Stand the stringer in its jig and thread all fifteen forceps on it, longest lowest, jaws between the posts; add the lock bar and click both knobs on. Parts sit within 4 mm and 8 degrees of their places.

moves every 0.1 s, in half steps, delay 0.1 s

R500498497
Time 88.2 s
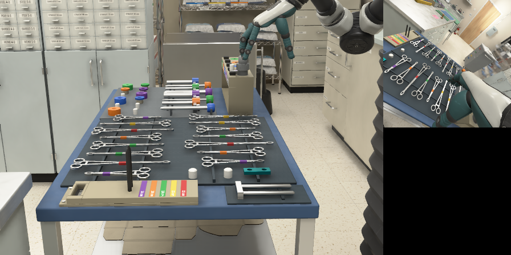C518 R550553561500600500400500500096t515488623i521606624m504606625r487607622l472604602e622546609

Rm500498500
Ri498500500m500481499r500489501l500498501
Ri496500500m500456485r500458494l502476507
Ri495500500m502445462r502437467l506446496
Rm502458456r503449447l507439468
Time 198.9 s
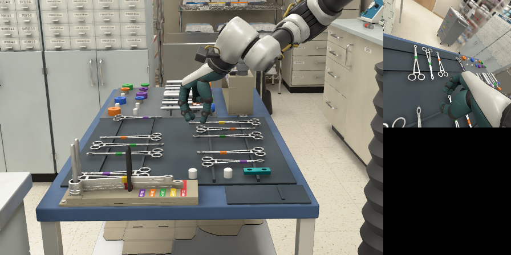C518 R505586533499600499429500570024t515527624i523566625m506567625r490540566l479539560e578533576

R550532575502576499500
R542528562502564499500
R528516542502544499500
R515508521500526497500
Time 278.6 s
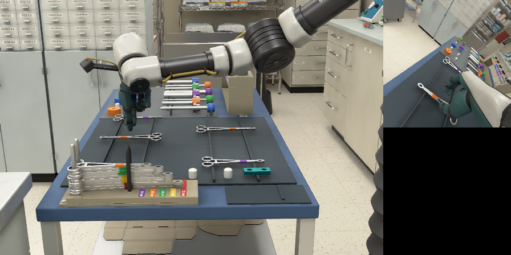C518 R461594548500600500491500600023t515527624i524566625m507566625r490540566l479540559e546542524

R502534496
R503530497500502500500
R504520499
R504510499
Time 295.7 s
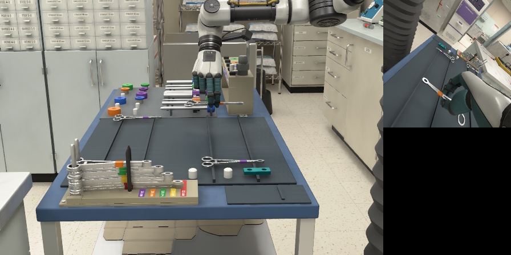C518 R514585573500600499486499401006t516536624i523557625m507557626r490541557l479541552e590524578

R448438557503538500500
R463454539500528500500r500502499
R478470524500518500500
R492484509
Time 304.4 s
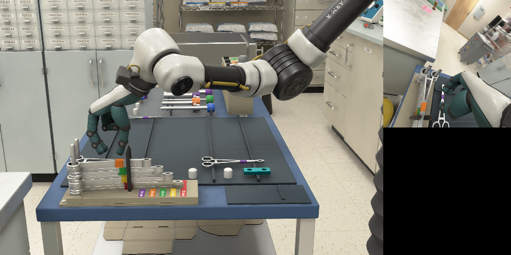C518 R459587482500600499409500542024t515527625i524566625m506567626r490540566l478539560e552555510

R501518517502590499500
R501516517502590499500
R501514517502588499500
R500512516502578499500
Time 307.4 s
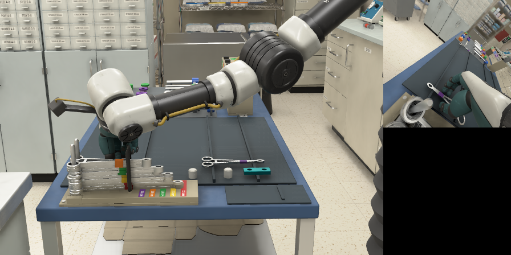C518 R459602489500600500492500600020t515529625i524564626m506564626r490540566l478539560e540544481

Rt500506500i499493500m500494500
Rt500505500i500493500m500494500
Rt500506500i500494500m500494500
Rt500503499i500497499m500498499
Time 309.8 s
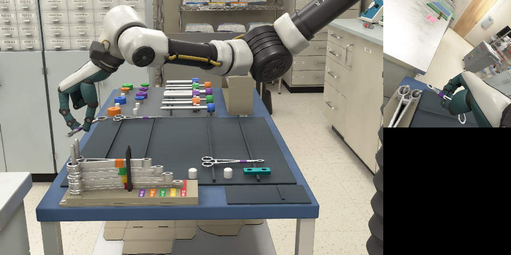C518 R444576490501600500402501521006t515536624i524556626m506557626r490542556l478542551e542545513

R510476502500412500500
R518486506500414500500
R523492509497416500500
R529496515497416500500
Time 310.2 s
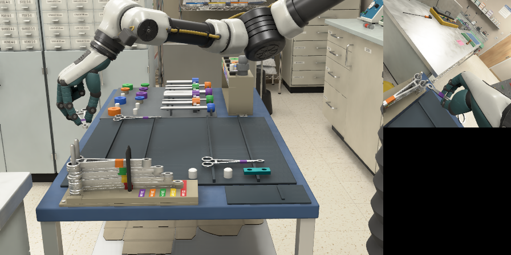C518 R445572490500600501409500459006t515536624i524556626m506557626r490542556l478542551e541536528

R532496520497418500500
R536496524499420498500
R539496527499422498500
R541496533499420498500
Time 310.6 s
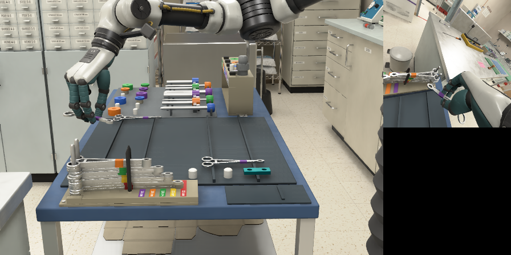C518 R450572494500600500441500419006t515536624i524556626m506557626r490542556l478542551e540526537

R546496539499418498500
R545494541499422498500
R544496539500432500500
R536496530500448500500
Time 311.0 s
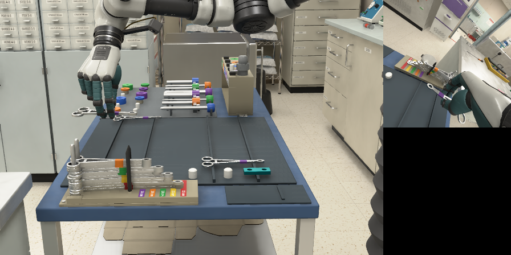C518 R458572501500600500488500401006t515536624i524556626m506557626r490542556l478542551e537522536

R525498521502466499500
R515496508
R508498501500494497500
R506496500
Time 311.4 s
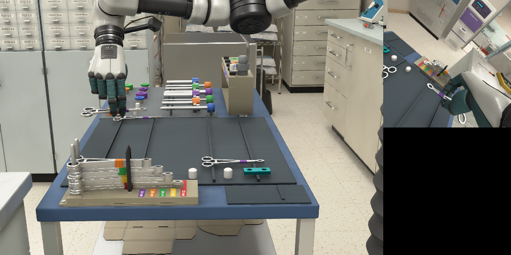C518 R461572504500600500508500400006t515536624i524556626m506557626r490542556l478542551e535521533

R504496499500500500500
hold
hold
R505496496
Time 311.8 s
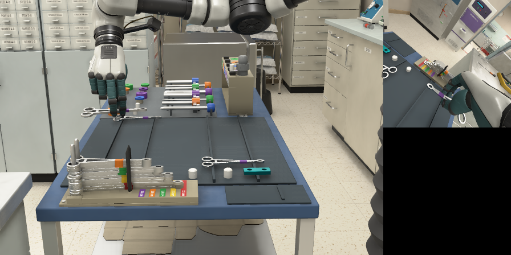C518 R461572504500600500508500400006t515536624i524556626m506557626r490542556l478542551e535522533

R504494486
R505492462500502500500
R505488435
R503486408500504500500
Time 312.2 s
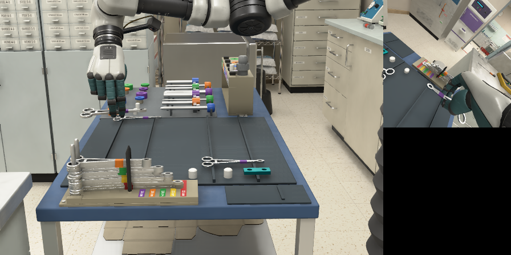C518 R461572500501600500508500400006t515536624i524556626m506557626r490542556l478542551e535522532

R502484391
R503486382500504500500
R502492388501504502500
R502512409500504503500
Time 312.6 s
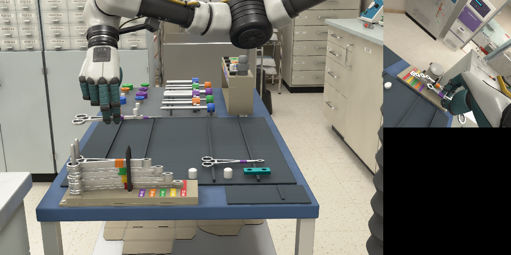C518 R461570481501600500506500400006t515536624i524556626m506557626r490542556l478542551e534528524

R503532432
R503554463
R504564483
R503558497
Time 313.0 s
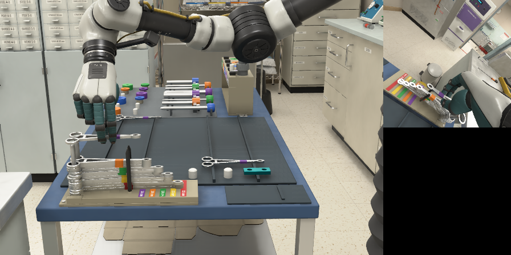C518 R461575469500600500504500400006t515536624i524556626m506557626r490542556l478542551e534534513

R504542502
R504520502
R506508500
hold
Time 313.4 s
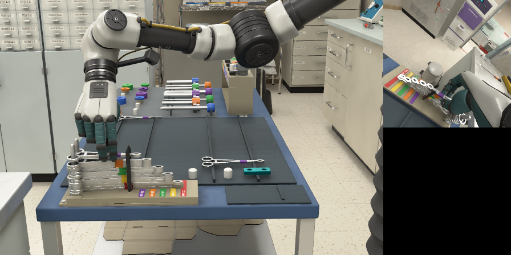C518 R461584469500600499504499400006t515536624i524556626m506557625r490542556l478542551e535536510

hold
R504498502t500508498i499496499m500496499
R506496500t499500500i500499500m500500501
R506494500t500498500i500502500m500502500
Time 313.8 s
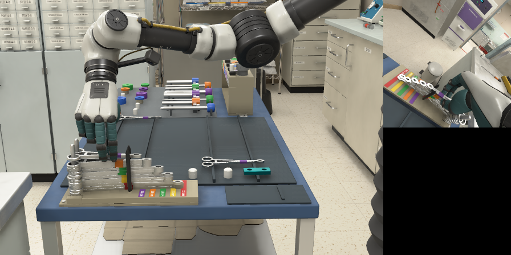C518 R461584469499600499504499400007t515535625i524556626m506557625r490542556l478542551e535536510

R506494500500500500500t500497500i500505500m500505500
R503492500t500493499i501512500m500510500r500499502l500499501
R503484500i500509499r500497503l501497503
R504470505i500505500m500505500r500499506l501498505
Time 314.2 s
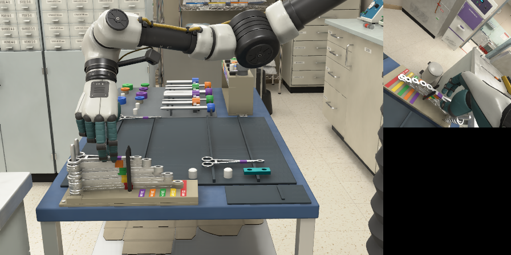C518 R461584469499600499504499400019t515530624i524564626m506564625r490542557l478541552e535536511

R506458513t500499500m500501500r500499504l500499503
R508460535500502500500r500500503l500500502
R512474561r500500502l500500502
R515500589500504500500r500500502
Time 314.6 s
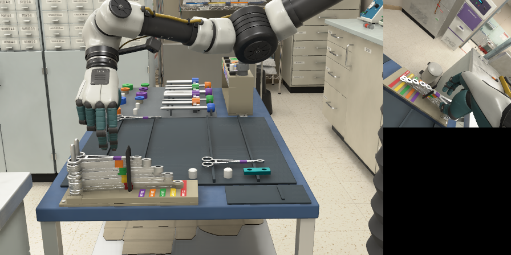C518 R462578473499600500504500400025t515527624i524567626m506567625r490540562l478539556e535534515

R518522611500504500500r500500502
R520538622500504500500r500500502l501500502
R519542625500504500500r500500502
R520544622500504500500r500500502
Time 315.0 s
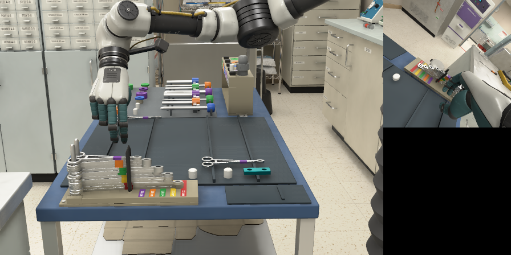C518 R464583493499600500501500400024t515527624i524567626m506566625r490540565l479539558e538529531

R518542618502504499500l500500501
R518538605502504499500
R515530586500504500500
R512518558
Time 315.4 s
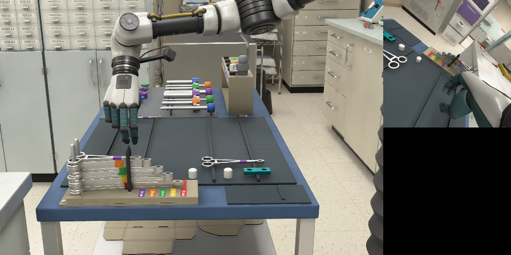C518 R466590512500600500499500400024t515527624i524567626m506566625r490540566l479539559e541524541

R509508532
R508500509502500499500
R506498500
hold
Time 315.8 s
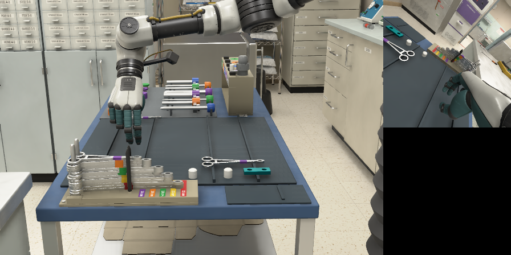C518 R468593521500600500498500400024t515527624i524567626m506566625r490540566l479539559e542523542

hold
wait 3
R505496496
hold
hold
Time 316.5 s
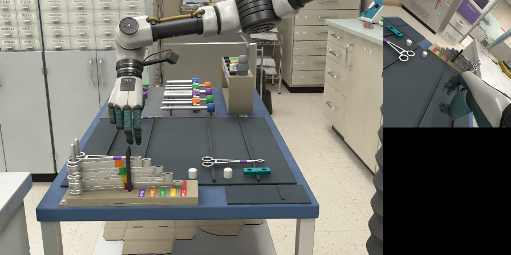C518 R467593521500600500498500400024t515527624i524567626m506566625r490540566l479539559e541523541

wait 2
B498499500
B496496501
B492492502
B489489503
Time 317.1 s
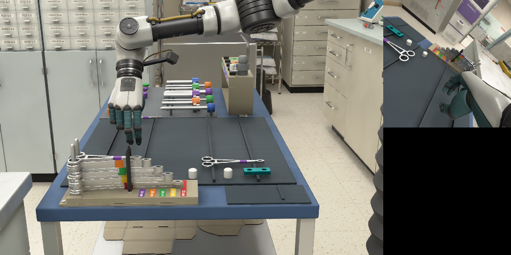C518 R468593521500600500498500400024t515527624i524567626m506566625r490540566l479539559e541523542

B486486503
B483483504
B480481505
R506494500 B478479505
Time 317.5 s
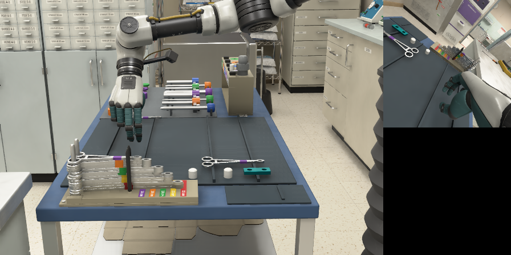C518 R467594526500600500499500400024t515527624i524567626m506566625r490540566l479539559e541523549

B475476506
B473474506
B472473507
B470471507
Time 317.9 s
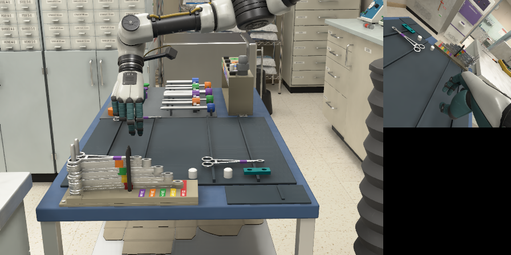C518 R467593538500600500501500400024t515527624i524567626m506566625r490540566l479539559e540523561

B468469507
B468469507
B468469507
B468469508
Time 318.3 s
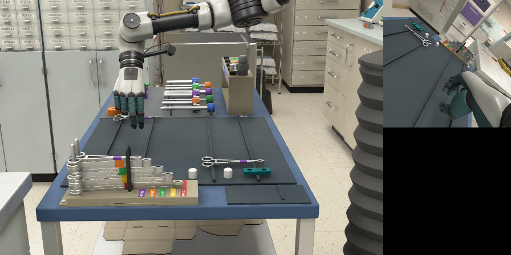C518 R466593553500600500502500400024t515527624i524567626m506566625r490540566l479539559e539523577

B467468508
B468469508
B469470507
B470471507
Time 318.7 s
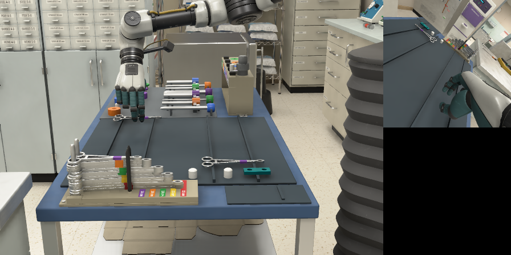C518 R465593565500600500504500400024t515527624i524567626m506566625r490540566l479539559e537523593

B471472507
B474474506
B475476506
B478479505
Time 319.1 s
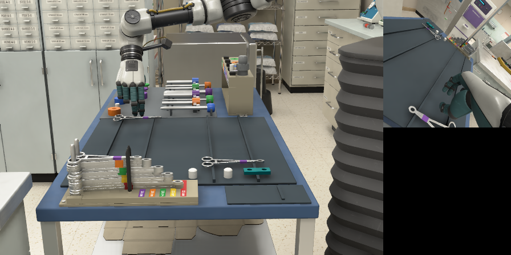C518 R463593579500600500506500400024t515527624i524567626m506566625r490540566l479539559e535523607

B480481505
B483484504
B486487503
B490490502
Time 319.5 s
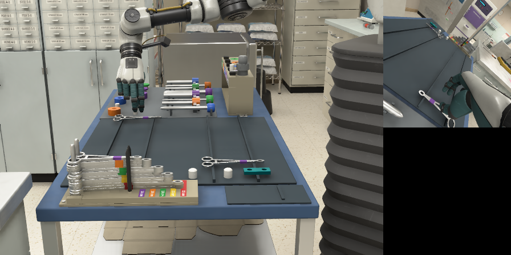C518 R462593589500600500508500400024t515527624i524567626m506566625r490540566l479539559e533523618

B493493502
B496496501
hold
hold
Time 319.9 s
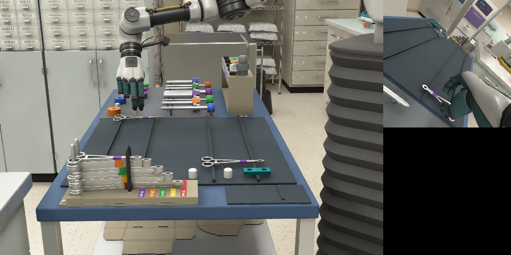C518 R461593593500600500509500400024t515527624i524567626m506566625r490540566l479539559e533523622

hold
hold
hold
hold
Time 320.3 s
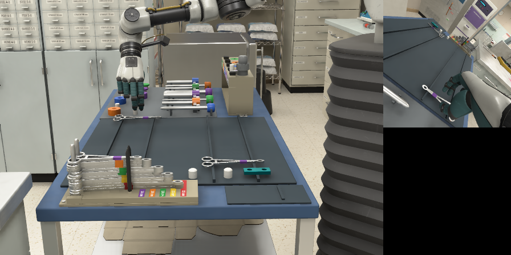C518 R461593593500600500509500400024t515527624i524567626m506566625r490540566l479539559e533523622

hold
hold
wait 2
R507500496
R510506497
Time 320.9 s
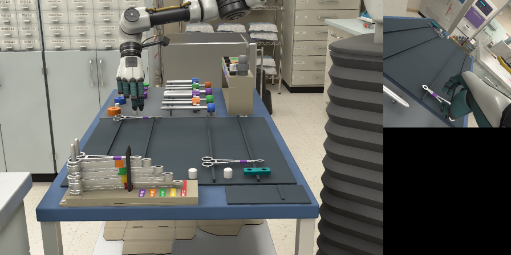C518 R461593593500600500509500400024t515527624i524567626m506566625r490540566l479539559e533523622

R513518494
R513528494
R512534495
R509530498
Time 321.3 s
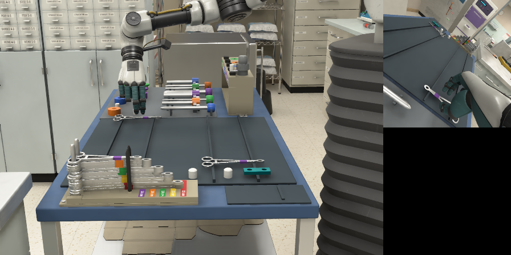C518 R463597592500600500508500400024t515527624i524567626m506566625r490540566l479539559e533525621

R506520498
R506510498
hold
hold
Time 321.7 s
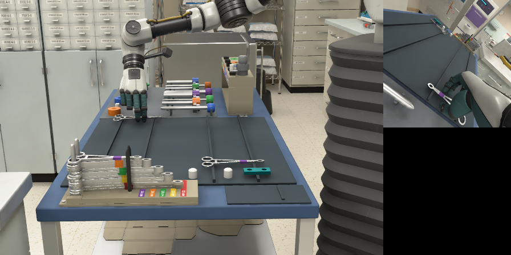C518 R463602592500600500508500400024t515527624i524567626m506566625r490540566l479539559e534528618

hold
Rt500505500i500494500m500495500
hold
Ri500493499m500495500
Rt500504500i500493499m500495500
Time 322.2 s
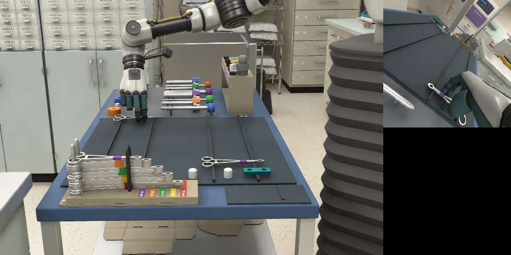C518 R463602592500600500509500400016t515531624i524562626m506562625r490540566l479539559e534528618

Rt500504500i500494500m500495500
Rt500504500m500495500
Rt500499500i499500500m500495500
Rt500502499i499498499m500499499
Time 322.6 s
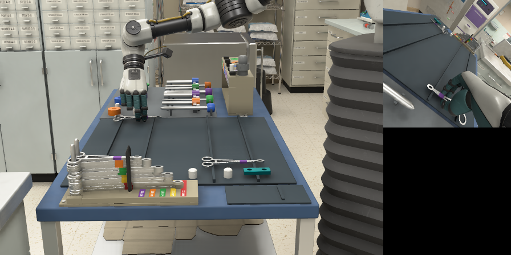C518 R463602592500600500508500400008t515534625i524556626m506557626r490540566l479539559e534528618

Rt501508497i499496498m500498498r500500499l500500499
Rt501515495i499493497m500496497r500500497l501500497
Rt502517495i499492497m500494497
Rm500493497r500500497
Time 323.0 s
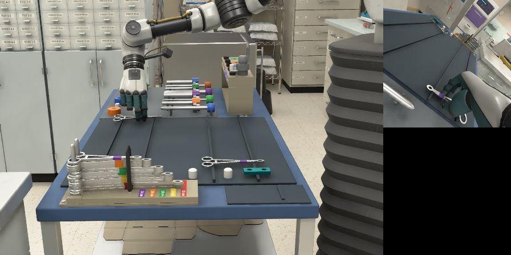C518 R463602592500600500509500400006t515535624i524555625m506557625r490540565l479539558e534528618

R504494499r500500497l501500498
R504490499l500500498
R505478496r500500497l500500498
R504460489r500500497l500500498
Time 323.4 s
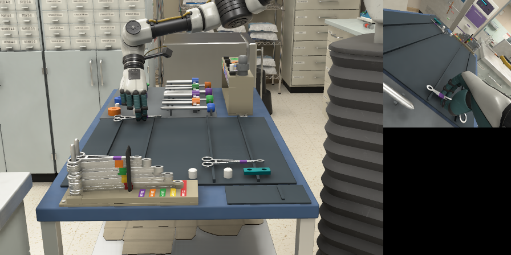C518 R463602592500600500508500400005t515536624i524555625m507557625r490540561l479539555e534528618

R501444470500502500500
R498432444500504500500i498492497r500501497l500501498
R494426416500504500500
R489426391500506500500
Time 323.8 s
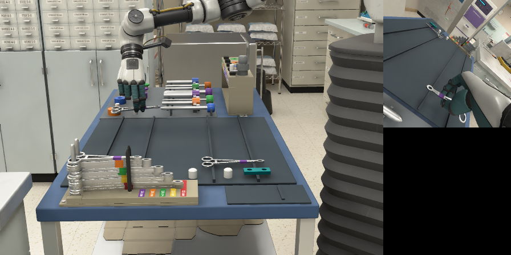C518 R463592585500600500507500400005t515536624i524555625m507557625r490540558l479540553e534524623

R487426373500506500500
R487430367500508500500r499501499l500501499
R488434377498508501500
R489442394
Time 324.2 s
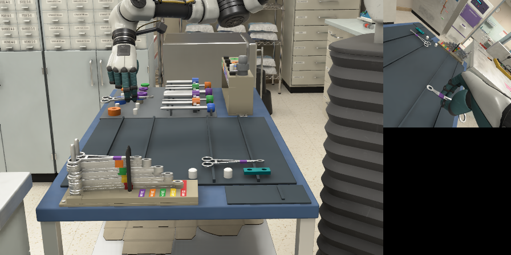C518 R460581566501600500504500400005t515536624i524555625m507557625r490541557l479540552e531527616

R493456420500504500500m499492496r500502499l500501499
R497472450500502500500
R501486476
hold
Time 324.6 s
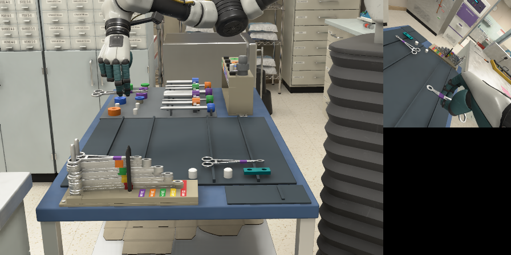C518 R458572549501600500500500400005t515536624i524555625m506557625r490543556l478542551e529531603

hold
hold
hold
hold
hold
